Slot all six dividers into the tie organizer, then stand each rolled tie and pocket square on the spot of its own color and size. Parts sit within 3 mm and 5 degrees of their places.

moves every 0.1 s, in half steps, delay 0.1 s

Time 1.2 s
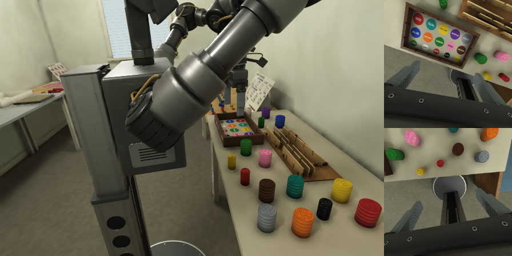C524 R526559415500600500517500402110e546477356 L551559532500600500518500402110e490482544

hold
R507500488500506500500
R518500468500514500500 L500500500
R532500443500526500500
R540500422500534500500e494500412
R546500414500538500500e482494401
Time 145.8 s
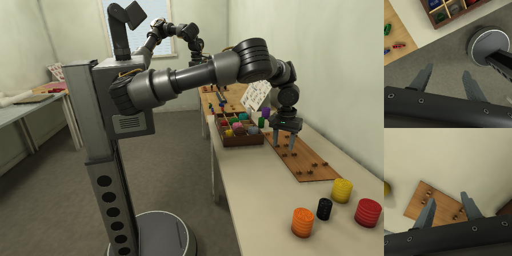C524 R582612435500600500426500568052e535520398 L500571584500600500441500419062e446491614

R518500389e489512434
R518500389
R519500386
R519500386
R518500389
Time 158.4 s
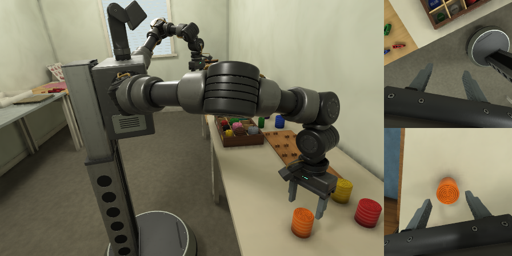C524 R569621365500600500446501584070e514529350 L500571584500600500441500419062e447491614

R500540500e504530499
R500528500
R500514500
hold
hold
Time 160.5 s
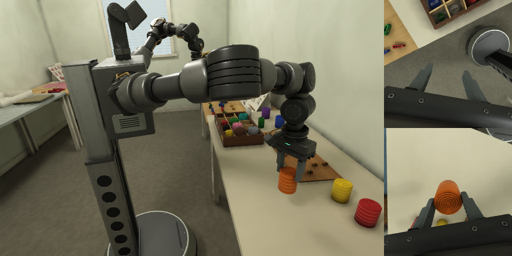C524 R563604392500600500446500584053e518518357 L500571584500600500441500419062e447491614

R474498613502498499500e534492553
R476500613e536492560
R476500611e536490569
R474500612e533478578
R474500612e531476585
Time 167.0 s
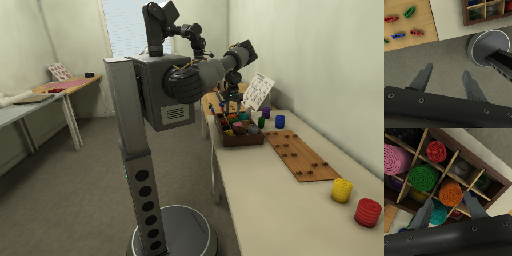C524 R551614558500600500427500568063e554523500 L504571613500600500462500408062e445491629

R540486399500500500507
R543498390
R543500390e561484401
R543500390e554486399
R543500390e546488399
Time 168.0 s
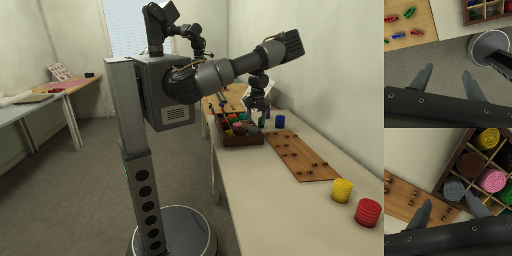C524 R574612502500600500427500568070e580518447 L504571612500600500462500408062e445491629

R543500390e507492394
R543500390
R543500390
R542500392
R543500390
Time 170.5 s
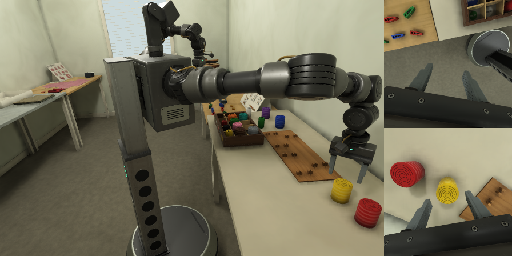C524 R616618397500600500427500568070e563528375 L504571612500600500462500408062e445491629

R502528499500498500500e504520501
R502540499e507526504
R502542499e508526506
R502534499
R500520500
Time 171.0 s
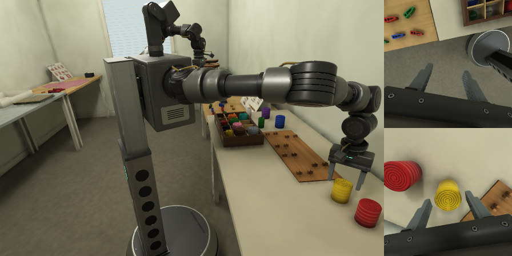C524 R617627397500600500426500567070e565533376 L504571612500600500462500408062e445491629

hold
hold
R498500501500500500479
hold
hold
R500500500
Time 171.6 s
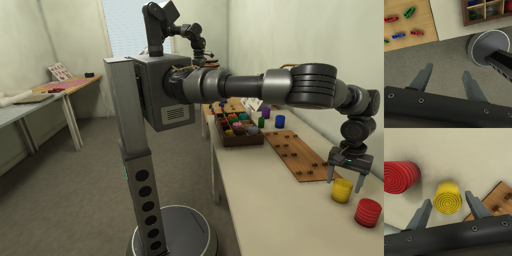C524 R617628397500600500426500567058e565534376 L504571612500600500462500408062e445491629

hold
hold
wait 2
R500474500
R499448504
R493422525
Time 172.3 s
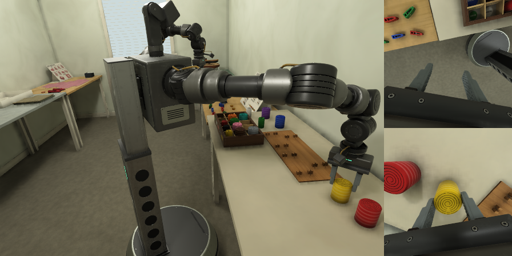C524 R617625397500600500426500567053e564532375 L504571612500600500462500408062e445491629

R482412547
R475422574
R471442594
R466464607e519464536
R463480610e524462547
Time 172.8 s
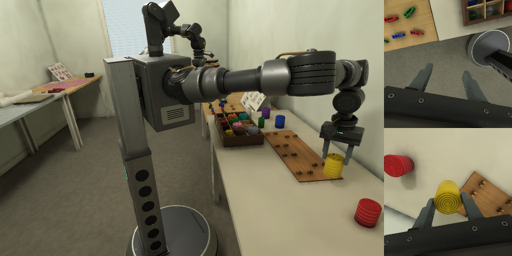C524 R611607413501600500426501567053e565524379 L504571612500600500462500408062e445491629

R463490610e528470554
R462496613e529478556
R462500613
R464500612
R464500612
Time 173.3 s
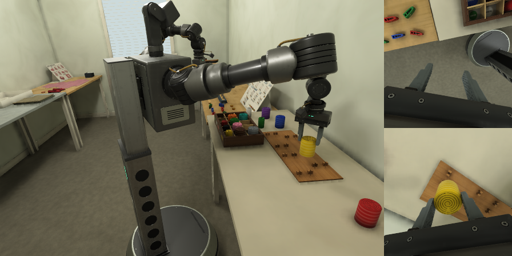C524 R602605442500600499426501567053e573518394 L504571612500600500462500408062e445491629

R464500612
R462500613
R464500612e523488593
R465500610e518488599
R464500612e515492602
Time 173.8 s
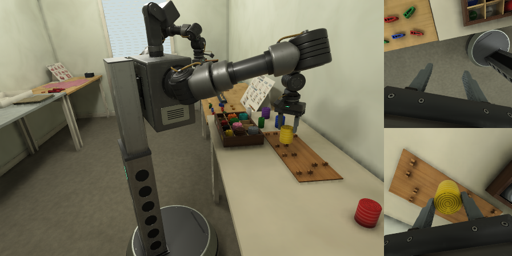C524 R592605471500600500426500567053e579516418 L504571612500600500462500408062e445491629

R462500613e509496604
R464498612
R463498610
R463498610
R463500610
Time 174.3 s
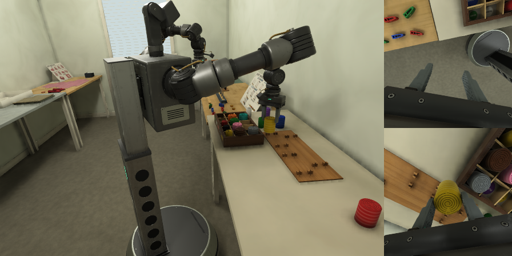C524 R583605500500600500426500567053e580515445 L504571612500600500462500408062e445491629

R464500612e473490610
R464500612e463482610
R466498612e457488610
R465498610
R466500606
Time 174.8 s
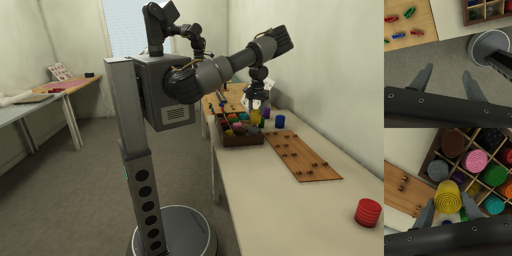C524 R573605529500600500426500567053e570514474 L504571612500600500462500408062e445491629

R471500587
R478500562
R489498532
hold
R502498499
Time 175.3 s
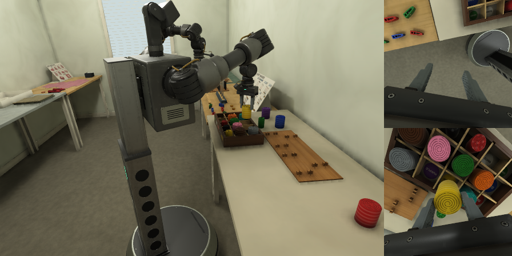C524 R567605546500600500426500567053e563516487 L504571613500600500462500408062e445491629

hold
R500500500
R498512501
R499532498
R499556498
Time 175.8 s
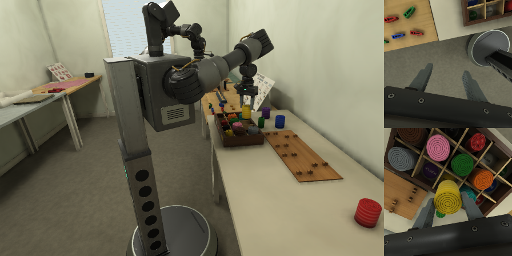C524 R567607546500600500426500567053e563518487 L504571612500600500462500408062e445491629

R502574499
R500576500
R500562500
R500538500
R499520498
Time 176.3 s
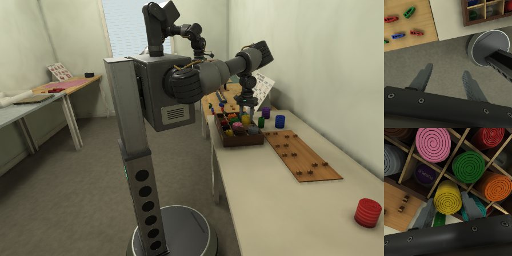C524 R568623546500600500426500567053e565529489 L504571612500600500462500408062e445491629

R499508498500500500510
R499502498500502500509
hold
R500502500500500500500
hold
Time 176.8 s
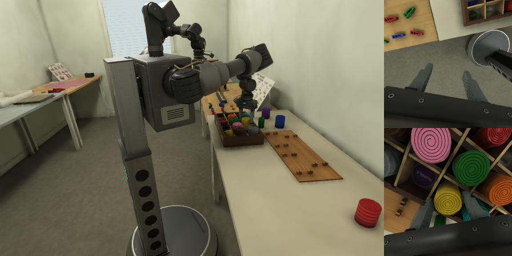C524 R567625546500600500427500568062e565530489 L504571612500600500462500408062e445491629

hold
hold
hold
R500476500
R501452496
R507436479
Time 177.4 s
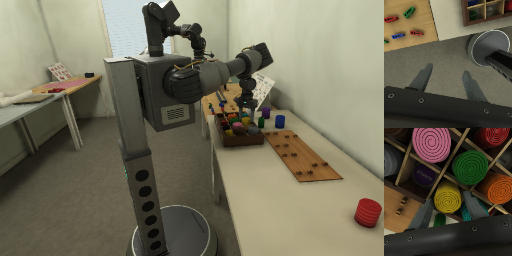C524 R568621546500600500426500568062e565527489 L504571612500600500462500408062e445491629

R513436457
R521458427
R528484402500500500508e544472408
R533500391
R533500391
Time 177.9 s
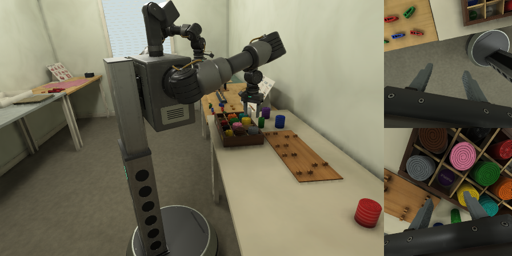C524 R573612527501600500426500568070e574518470 L504571612500600500462500408062e445491629

R531500389
R531500391
R533500391
R533500391e512490399
R532500393
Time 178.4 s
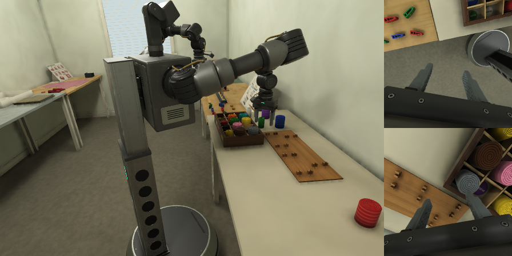C524 R582612498500600500426500568070e581517442 L504571612500600500462500408062e445491629

R531500391
R531498391
R533498391
R533500391
R533500391e481500404
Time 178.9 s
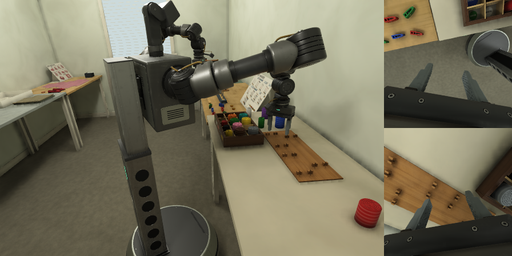C524 R590612470500600500426500568070e579517415 L504571612500600500462500408062e445491629

R531500391e476500409
R531500391e473504412
R532500393
R532500393
R533500391
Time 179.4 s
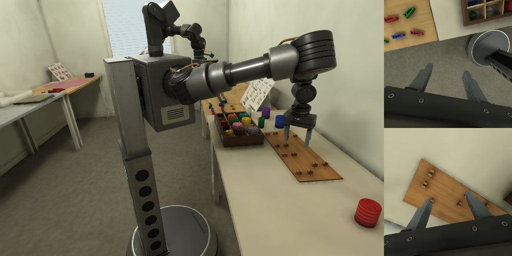C524 R599612442500600500426500568070e572519393 L504571612500600500462500408062e445491629

R533500391
R531500391
R531500391e466508445
R532500393
R534500393
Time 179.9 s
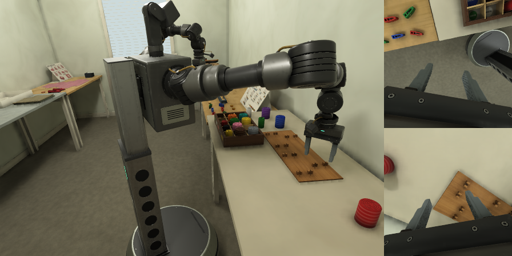C524 R607612414500600501426500568070e564522377 L504571612500600500462500408062e445491629

R533500391e477524465
R533498391
R532500393
R532500393
R532502393
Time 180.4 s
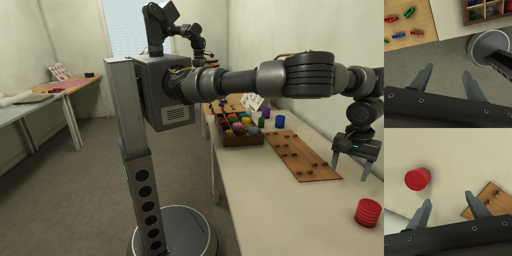C524 R616612386500600501426500568070e559527370 L504571612500600500462500408062e445491629

R530508402
R521526434
R513538471e513528509
R504530493
hold
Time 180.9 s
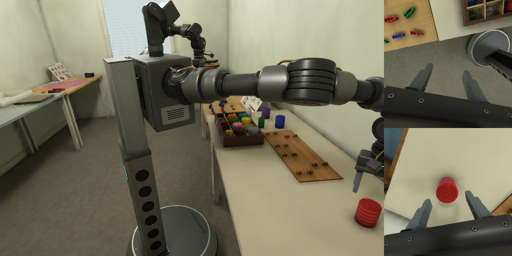C524 R620618371500600500426500568070e561531372 L504571612500600500462500408062e445491629

hold
hold
hold
R502518501
R504534501
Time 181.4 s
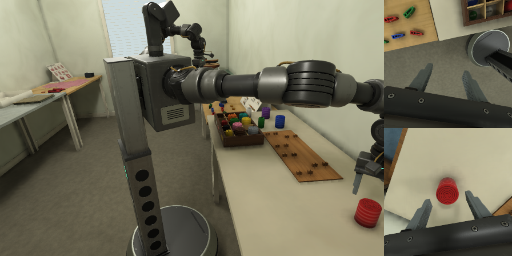C524 R620619372500600500426500568070e561532372 L504571612500600500462500408062e445491629

R504542501e508526506
R502540501e505528503
R500528500
R500512500
hold
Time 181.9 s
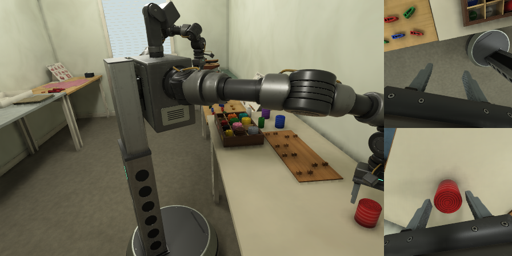C524 R621628372500600500426500568070e563537373 L504571612500600500462500408062e445491629

hold
R500500500500500500479
hold
hold
R498500501
hold
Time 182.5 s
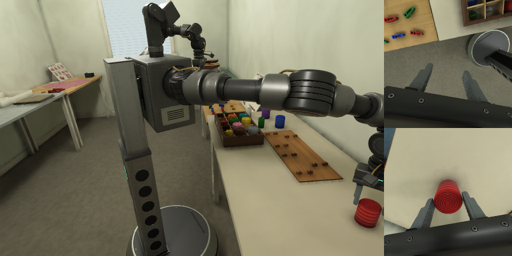C524 R621628372500600500426500568053e563537373 L504571612500600500462500408062e445491629

hold
hold
hold
R500476500
R499450504
R497424520
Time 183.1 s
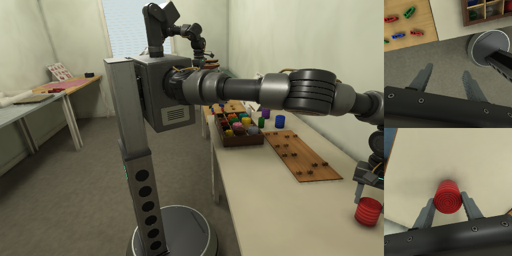C524 R621623372500600500426500568052e562535372 L504571612500600500462500408062e445491629

R493412540
R488416566501498502500
R484436588501496502500
R481460601
R481476607500496500500e511474518
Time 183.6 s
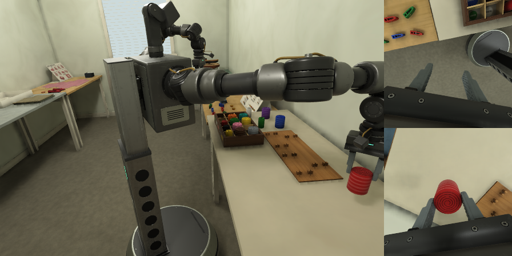C524 R617605389500600500425500566052e561528372 L504571612500600500462500408062e445491629

R480488612e516468527
R481494614502496501500e523474535
R479500614502496501500e527482542
R479500614
R478500612500496500500
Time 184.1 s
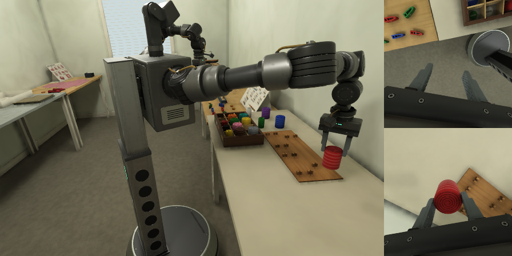C524 R612604418500600500423500564052e566521381 L504571612500600500462500408062e445491629

R481500614e532480561
R481500614500496500500e533474572
R479500614e529474573
R478500612502496501500
R480500610502496501500
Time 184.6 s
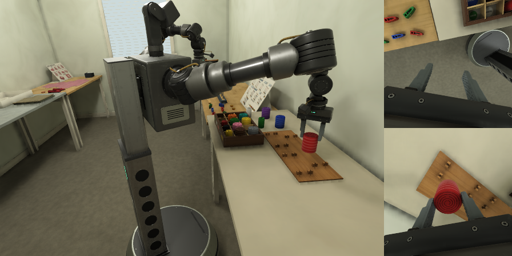C524 R607604447500600500421500562052e574516399 L504571612500600500462500408062e445491629

R480500612
R480500610500498500500
R480498612500496500500
R481498607500496500500
R485498585e507492575
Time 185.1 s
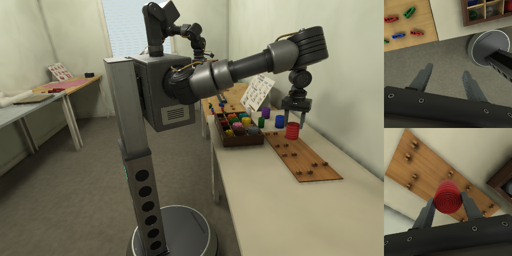C524 R602604476500600500419500559052e580516422 L504571612500600500462500408062e445491629

R489500562502498499500
R493500533
hold
R500498500500500500500
hold
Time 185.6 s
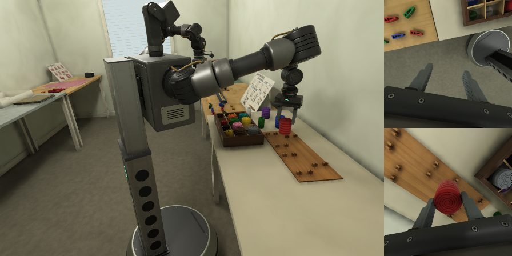C524 R600604484500600500419500559052e580515430 L504571612500600500462500408062e445491629

hold
B500500503
B500500511
B500500524
B500500537
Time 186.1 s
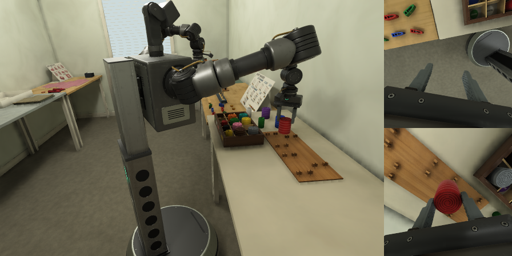C524 R600604489500600500417500556052e582515434 L500571614500600500465500406062e440491629

R497498505 L495500504 B500500548
B500500557
B500500565
R500500500 L498500501 B500500571
B499500574
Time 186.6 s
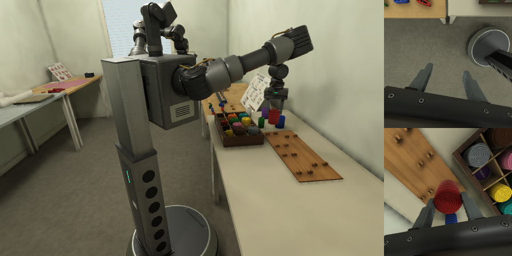C524 R595604524500600500407500536052e590515467 L469571623500600500486500401062e408491624

B499500575
R498498501 B499500576
B499500573
B499500568
B499500560
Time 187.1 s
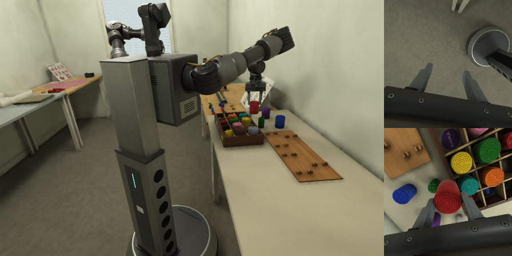C524 R577604564500600500400500509052e589515507 L429571624500600500514500401062e370491608

B499500551
R503500497 B499500542
B499500531
L504500499 B499500518
R501500498
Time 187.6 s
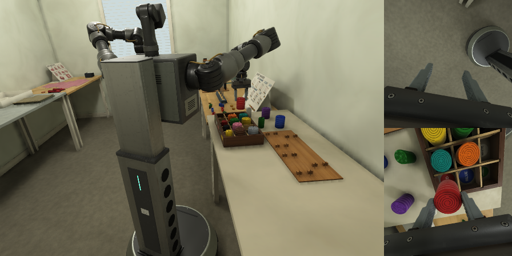C524 R565604582500600500400500494052e584515527 L409571620501600500528500404062e353491596

R503500497
L504498499
hold
hold
R500520494
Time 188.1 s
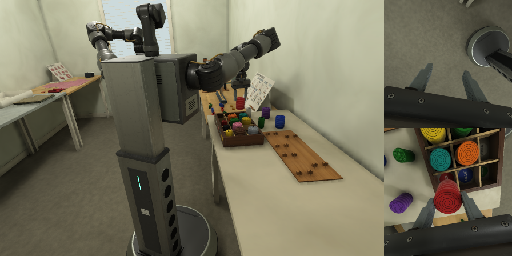C524 R565604582500600500400500494052e584515527 L410571620500600500528500404062e353491596

R503546489
R505574488
R503586495
R500576500
R499556502
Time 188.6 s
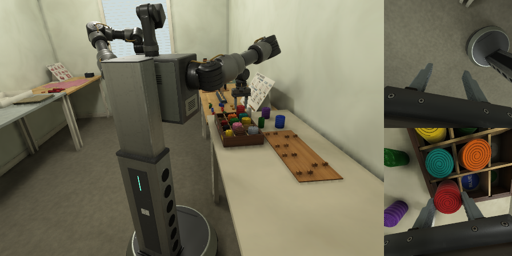C524 R566621580500600500400500494052e586526528 L410571620500600500528500404062e353491596

R500530500
R499514498500500500510
hold
hold
R499502498500500500500
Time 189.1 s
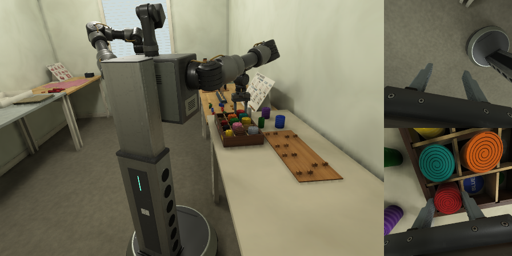C524 R566625580500600500400500494062e586529529 L410571620500600500528500404062e353491596

hold
R500500500
hold
hold
R500478500
R501456498
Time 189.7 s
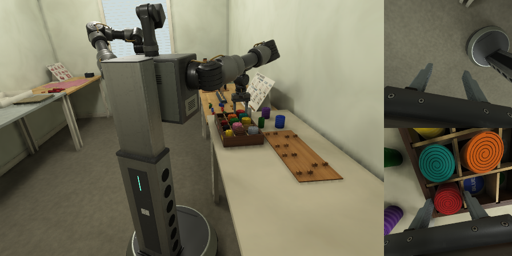C524 R566624580500600500400500494062e586528529 L410571620500600500528500404062e353491596

R513438488
R528438473
R551456454e528464444
R571484436500500500489e538482429
R581498427
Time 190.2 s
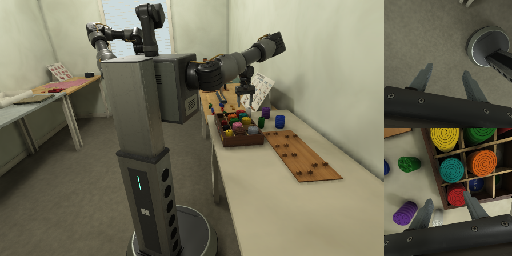C524 R575612571500600500400500494062e592520517 L410571620500600500528500404062e353491596

R579502427
R574510433
R566520439
R541532463
R516540485
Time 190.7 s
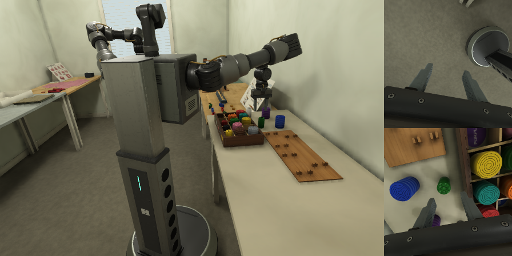C524 R592616556500600501400500494051e600523500 L410571620500600500528500404062e353491596

R503530497
hold
hold
hold
R500500500
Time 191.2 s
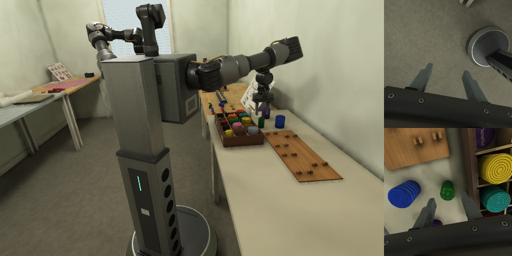C524 R593620555500600500400500494051e601525500 L410571620500600500528500404062e353491596

R500510500
R500524500
R500534500
R502538501
R500532500
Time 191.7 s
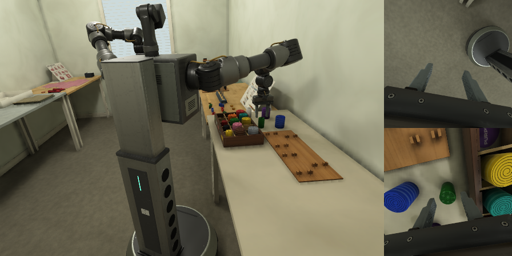C524 R593626556500600500400500494051e601529502 L410571620500600500528500404062e353491596

R500518500
R500508500
hold
hold
R500498500500500500479
hold
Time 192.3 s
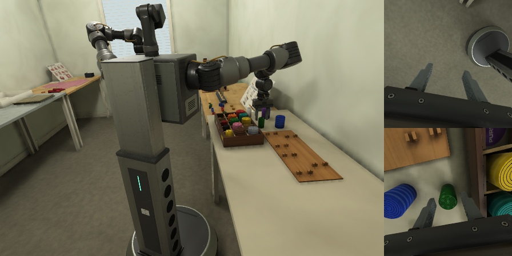C524 R593629556500600500400500494051e601530502 L410571620500600500528500404062e353491596

hold
hold
hold
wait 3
R500476500
R498450501e498466492
